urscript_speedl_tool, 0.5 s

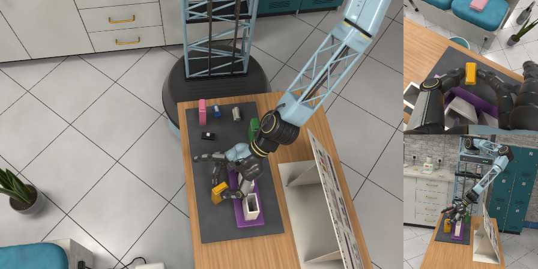R 52 1117 376, -55 76 -35, -54 0 84, 20, tips 0 -23 175, 30 115 165, 0 20 178, -30 115 165. Camera 1229, -1 89 45, 100 1 0

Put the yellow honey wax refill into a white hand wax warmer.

speedl(in_tool([0.095, -0.030, -0.136, 0.25, -0.01, -0.29]), a=5)
rq_move(246)
set_thumb([0.000, 0.000, 0.000])
set_index([0.000, -0.025, 0.015])
set_middle([0.000, 0.000, 0.000])
set_ring([0.000, -0.025, 0.015])
